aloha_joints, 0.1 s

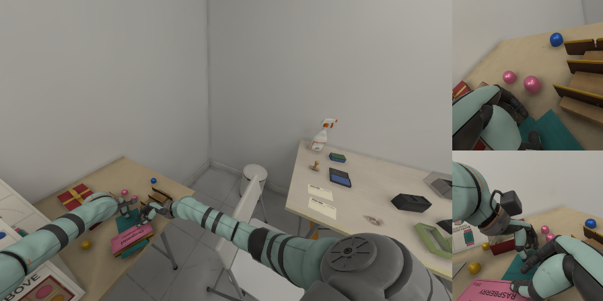R joints 34 13 -28 72 77 -37 35, 548 35 45, -7 89 -46, 100 8 0, 6, tips 15 26 105, 13 53 105, 5 36 63. L joints 72 21 -80 46 69 -47 75, 649 73 -1, -6 -19 -98, -99 -8 8, 13, tips 14 -21 91, 14 -57 92, 5 -36 63. Torso joints 272. Base. Camera 118 -50 617, 67 -47 -58, -54 -84 5
[1.261, 0.373, -1.394, 0.796, 1.211, -0.828, 1.308, 0.16, 0.014, -0.021, 0.091, 0.014, -0.057, 0.092, 0.005, -0.036, 0.063, 0.587, 0.220, -0.491, 1.264, 1.342, -0.638, 0.605, 0.07, 0.015, 0.026, 0.105, 0.013, 0.053, 0.105, 0.005, 0.036, 0.063, 0.272, 0.000, 0.000, 0.000]

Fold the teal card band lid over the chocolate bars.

[1.257, 0.373, -1.396, 0.800, 1.203, -0.828, 1.316, 0.17, 0.014, -0.021, 0.091, 0.014, -0.058, 0.092, 0.005, -0.036, 0.063, 0.587, 0.216, -0.494, 1.249, 1.342, -0.630, 0.583, 0.10, -0.001, 0.024, 0.103, 0.013, 0.053, 0.105, 0.005, 0.036, 0.063, 0.271, 0.000, 0.000, 0.000]
